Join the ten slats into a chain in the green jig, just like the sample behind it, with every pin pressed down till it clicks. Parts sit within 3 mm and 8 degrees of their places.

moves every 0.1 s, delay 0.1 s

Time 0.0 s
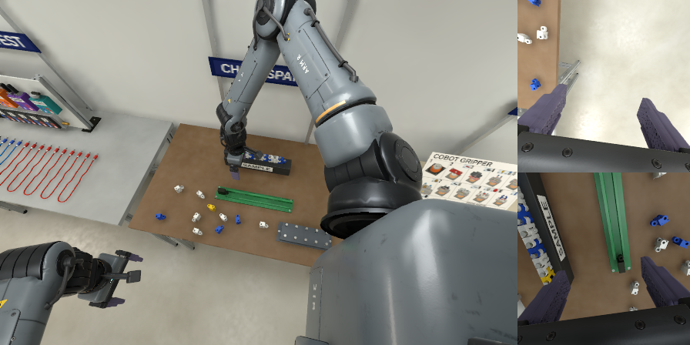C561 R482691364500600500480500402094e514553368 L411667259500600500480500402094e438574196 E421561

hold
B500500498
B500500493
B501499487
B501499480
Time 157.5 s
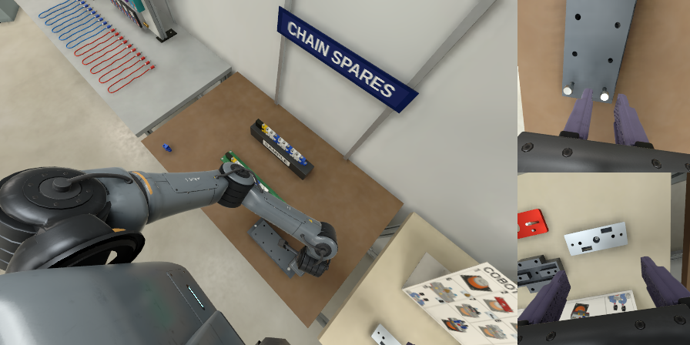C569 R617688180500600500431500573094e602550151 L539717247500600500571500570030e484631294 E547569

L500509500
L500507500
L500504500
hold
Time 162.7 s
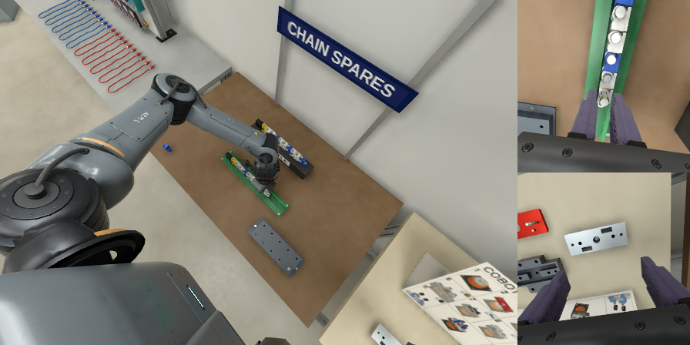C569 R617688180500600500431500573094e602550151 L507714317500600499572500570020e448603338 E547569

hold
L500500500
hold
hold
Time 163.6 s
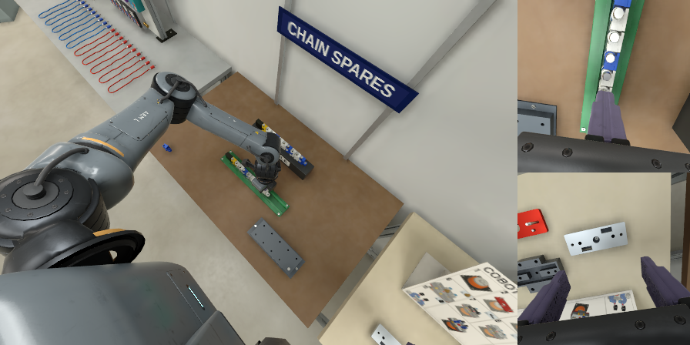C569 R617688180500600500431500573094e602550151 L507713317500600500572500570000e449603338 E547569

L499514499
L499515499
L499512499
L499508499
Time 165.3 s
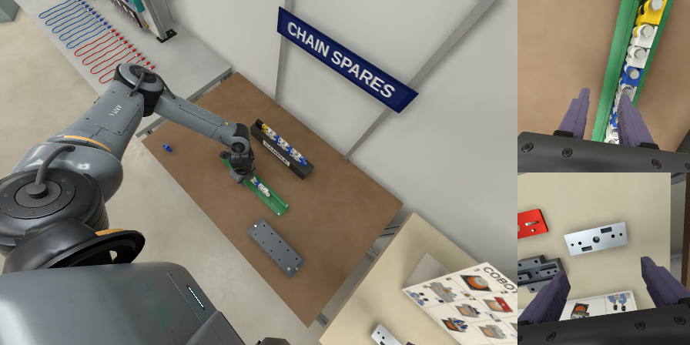C569 R617688180500600500431500573094e602550151 L482715329500600500569500572038e427598341 E547569

L439500529500498500500e454481493
L439500529500498500500e458481491
L439500529500498500500
L439500529500497500500
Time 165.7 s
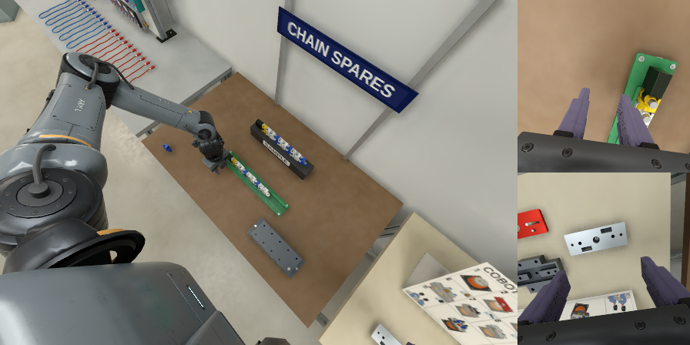C569 R617688180500600500431500573094e602550151 L455715341500600500567500574038e406589338 E547569

L439500529
L440500530500498500500
L439500530500498500500
L439501530500498500500
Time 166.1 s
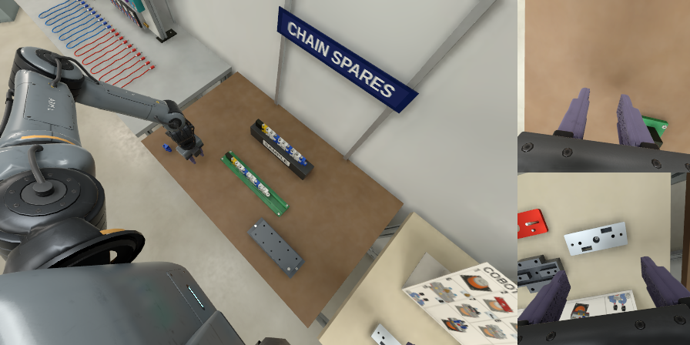C569 R617688180500600500431500573094e602550151 L428715354500600500565500576038e393583333 E547569

L440502529500498500500
L445504526501498500500
L453505522501498500500
L468505515
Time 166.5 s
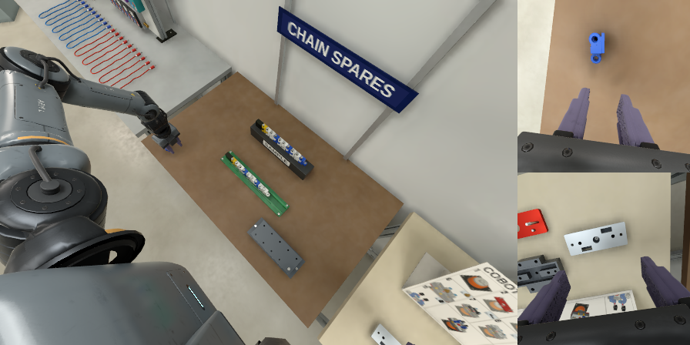C569 R617688180500600500431500573094e602550151 L402716366500600500562500578038e389582330 E547569

L482504509500499500500
L493502504
L498501501
hold
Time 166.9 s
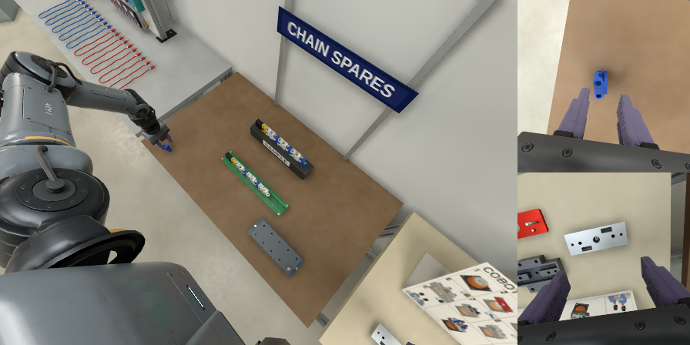C569 R617688180500600500431500573094e602550151 L393718371500600500561500579038e390584331 E547569

hold
L499501500500497501500
L497501500500494501500
L495503499500492500500
L494505499500491500500
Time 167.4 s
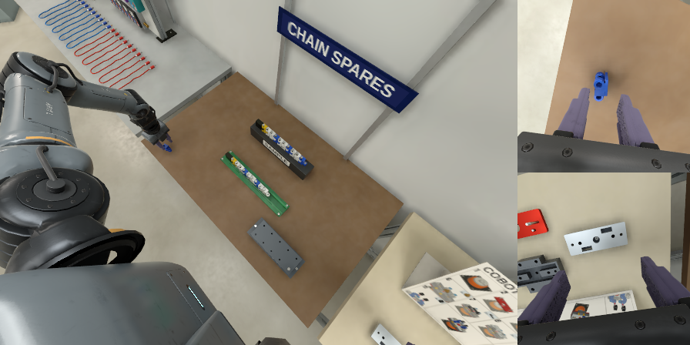C569 R617688180500600500431500573094e602550151 L392718371499600500558500582038e390584331 E547569

L496507500500493500500
L498509500500495500500
L499510499
L500509500e507506502
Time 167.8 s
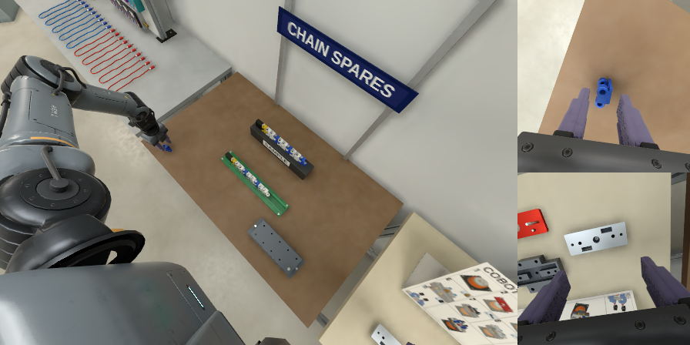C569 R617688180500600500431500573094e602550151 L390721371500600500548500587038e391587331 E547569

L500506501e506504503
L500504501
hold
hold
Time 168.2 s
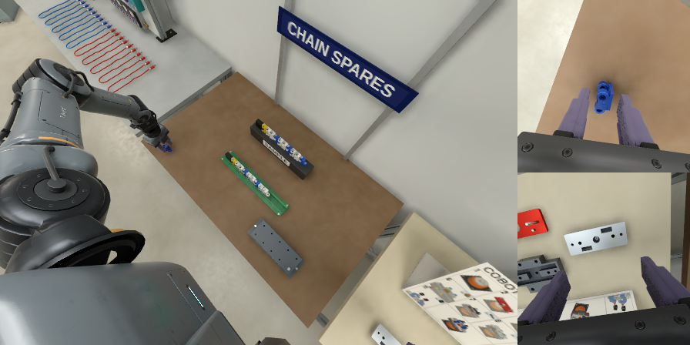C569 R617688180500600500431500573094e602550151 L390724371500600500548500588038e393589332 E547569

L500500500500500500462
hold
hold
hold
hold
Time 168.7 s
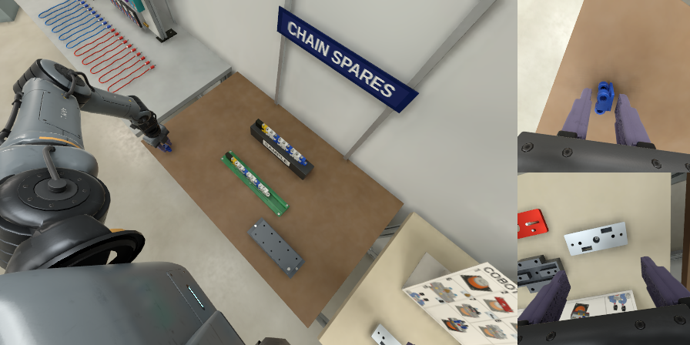C569 R617688180500600500431500573094e602550151 L390724371500600500548501588033e394589332 E547569

hold
hold
hold
L501492499
L504482498
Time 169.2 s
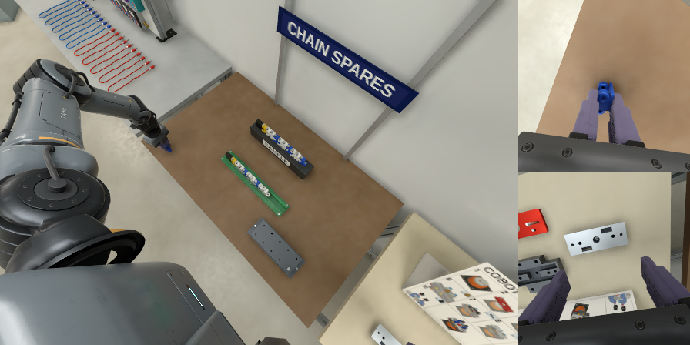C569 R617688180500600500431500573094e602550151 L390724371499600500548501588018e394589332 E547569

L512472495500501500500
L525467488500502500500
L539472481500503500500
L548482475500503500500
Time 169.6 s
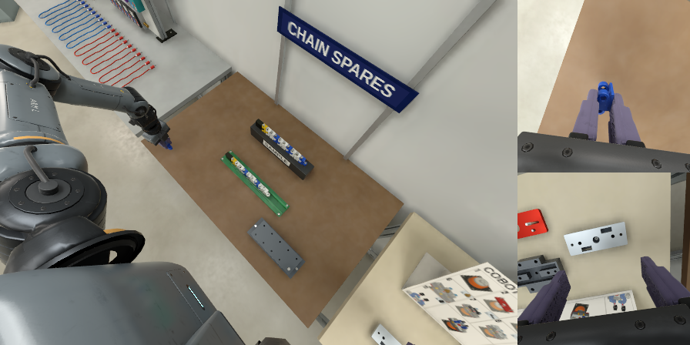C569 R617688180500600500431500573094e602550151 L398712367499600501550500587018e387579329 E547569

L554492472499503500500
L555498472499504500500
L556501472500504499500
L556501472500503499500
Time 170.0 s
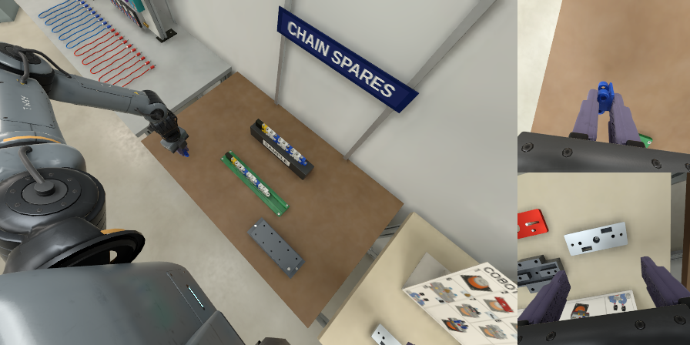C569 R617688180500600500431500573094e602550151 L421708355499600500555500584018e386577329 E547569

L555501471499503500500e523512513
L556500472499504500500
L556500473500504500500
L555501472500504500500
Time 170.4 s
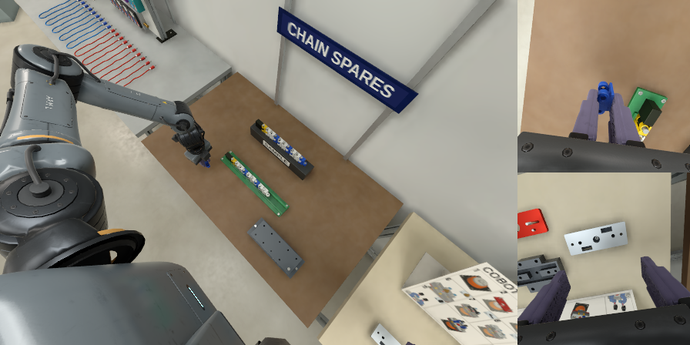C569 R618688180500600500431500573094e602550151 L446709343500600500559500581018e395583334 E547569

L555500471500504500500
L555500472500503500500e543517512
L554500472500503500500
L555500472500504500500
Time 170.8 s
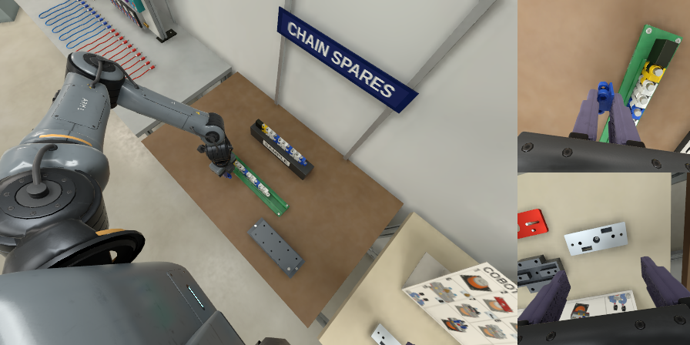C569 R617688180500600500431500573094e602550151 L470709330500600500563500578018e411591340 E547569

L555501472500504500500
L555500472500503500500
L554500472500503500500e556514496
L554500472500504500500
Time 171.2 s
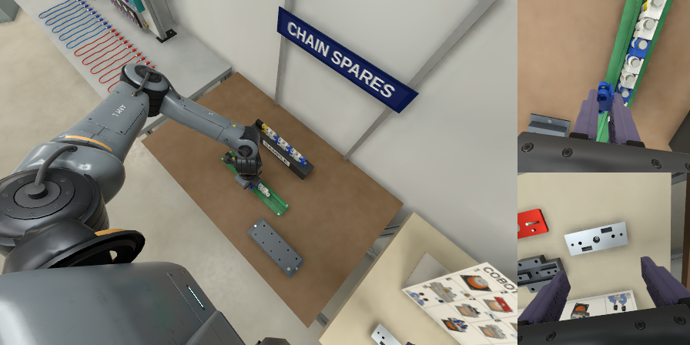C569 R617688180500600500431500573094e602550151 L495709318500600500567500574018e433599341 E547569

L550501475500504500500
L543503478500503500500
L529510485
L517517491500501500500
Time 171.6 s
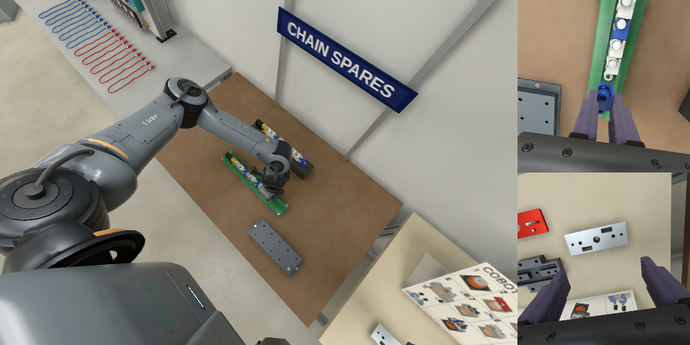C569 R617688180500600500431500573094e602550151 L515710308500600500571500571018e455604337 E547569

L506518496
L501514499
L500508501
hold
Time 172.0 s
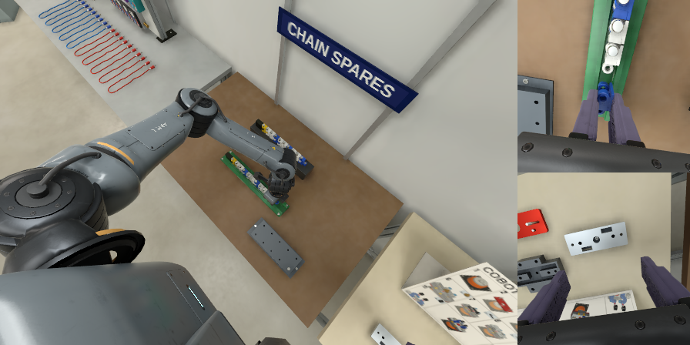C569 R617688180500600500431500573094e602550151 L518717306499600500571500570018e461609333 E547569

hold
hold
L499505501
L499510502
L498512502
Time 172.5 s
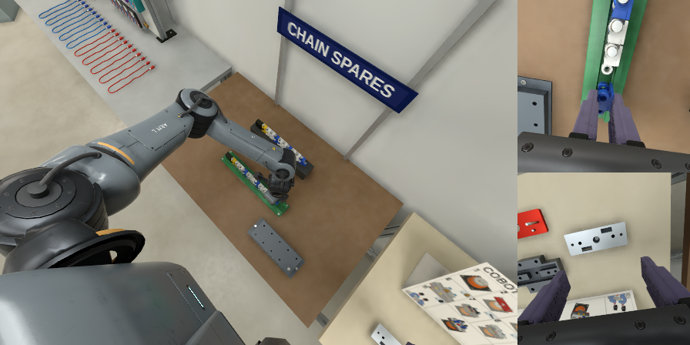C569 R617688180500600500431500573094e602550151 L518718307499600500571500570018e461609332 E547569

L497510503
L494506506
L492502508
L491501509
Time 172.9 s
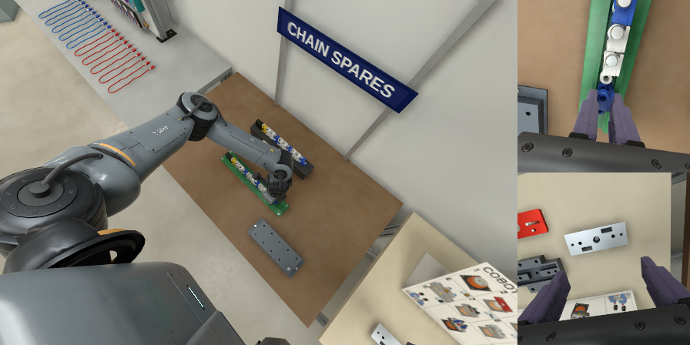C569 R617688180500600500431500573094e602550151 L516722308500600500571500570018e460611332 E547569

L492501507
L495501505
L497501503500500500512
hold
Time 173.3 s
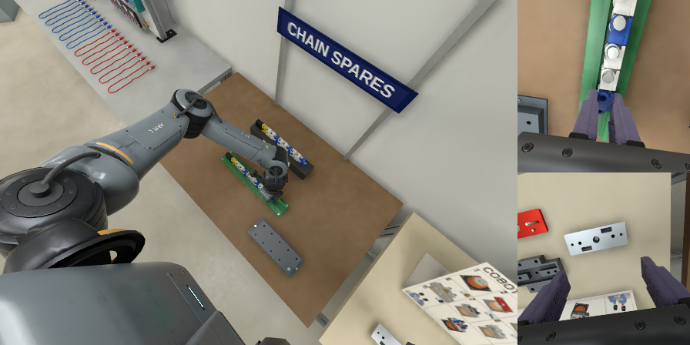C569 R617688180500600500431500573094e602550151 L514722311500600500571500570018e457610333 E547569

hold
hold
hold
hold
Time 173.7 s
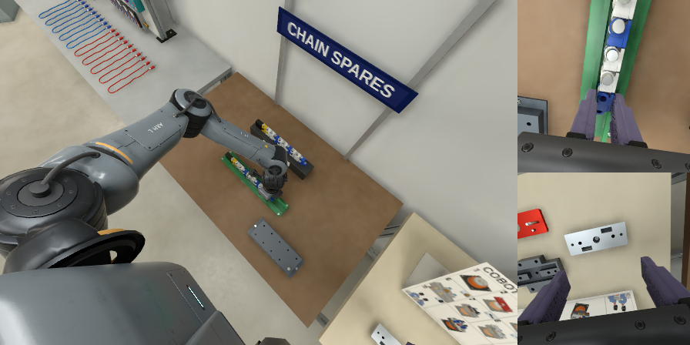C569 R617688180500600500431500573094e602550151 L513723311500600500571500570029e457610333 E547569

hold
hold
L500493499e501494504
L501486496
L504485486
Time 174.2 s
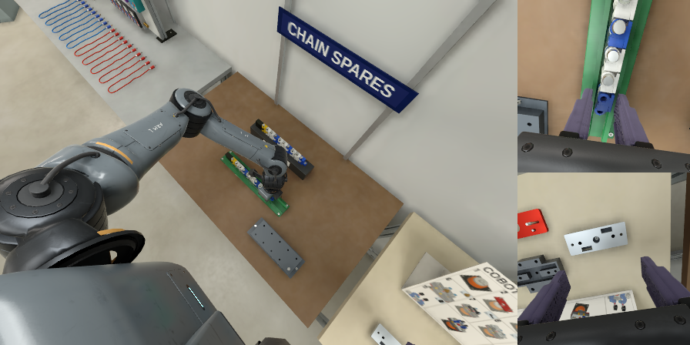C569 R617688180500600500431500573094e602550151 L513721311500600500571500570030e457609334 E547569

L506488473
L509493457
L512498447
L514500441
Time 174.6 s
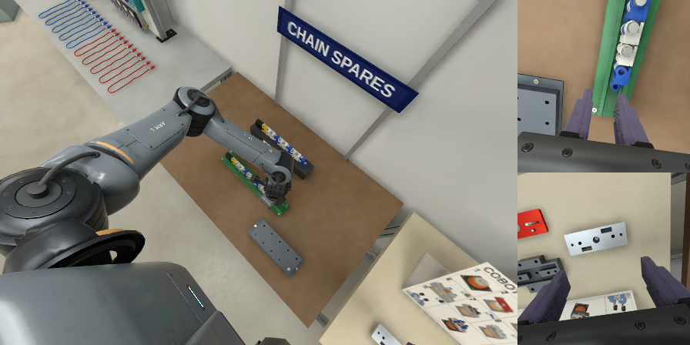C569 R617688180500600500431500573094e602550151 L516716300500600500571500570030e460609332 E547569

L513500440e531515475
L513500440e533514471
L513500440e532515467
L514500440e531515463
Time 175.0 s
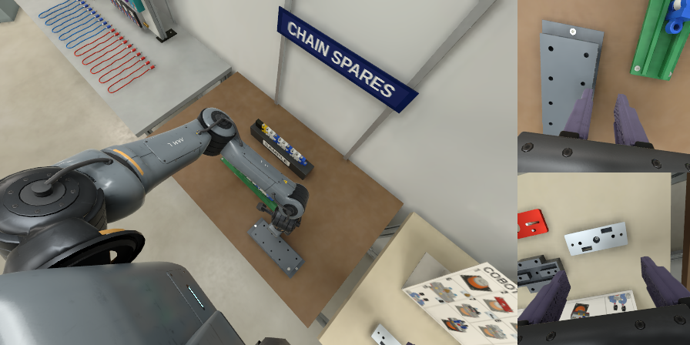C569 R617688180500600500431500573094e602550151 L522716274500600500571500570030e474616321 E547569

L513501441e529513461
L512502446e526511461
L510502453
L508502468
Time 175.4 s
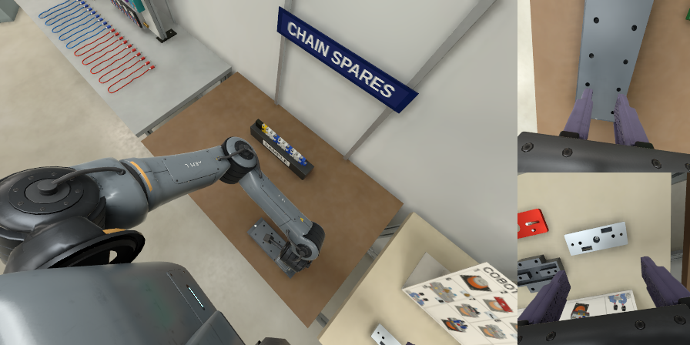C569 R617688180500600500431500573094e602550151 L527717248500600500571500570030e487622305 E547569

L504502482
L501501494
L500500498
hold
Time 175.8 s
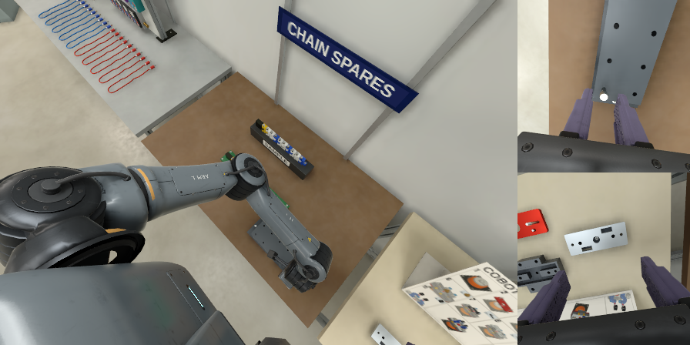C569 R617688180500600500431500573094e602550151 L530717239500600500571500570030e491624296 E547569

hold
L500506500
L501511500
L500510500499500500500
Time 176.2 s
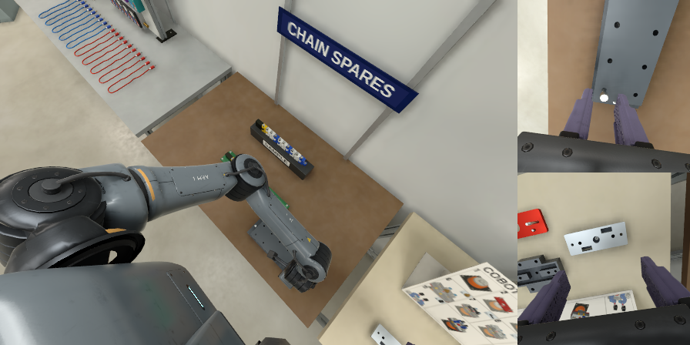C569 R617688180500600500431500573094e602550151 L530719239500600500571500570030e491624296 E547569

L500507500
hold
hold
hold
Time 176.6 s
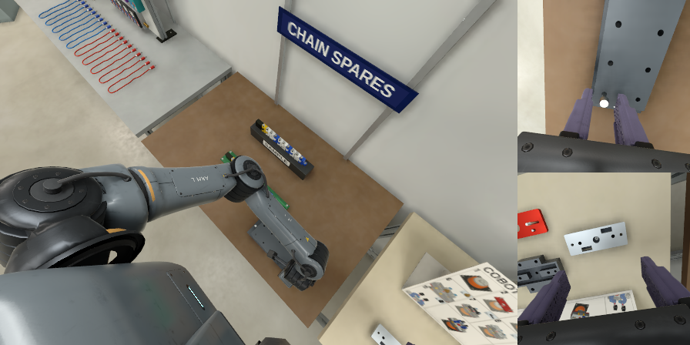C569 R617688180500600500431500573094e602550151 L530721239500600499571501570030e490625296 E547569

L500500500500499500470
hold
hold
hold
hold
